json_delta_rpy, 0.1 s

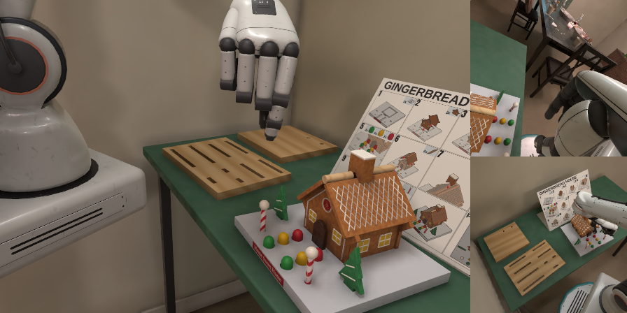R 287 -280 1025, -4 0 -100, -77 -64 3, 19, tips 21 38 176, 22 96 178, 9 62 105, -14 57 93, -30 56 84. Base. Camera -176 -561 1181, 75 55 -37, 60 -80 3

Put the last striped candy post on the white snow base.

{"done": true}
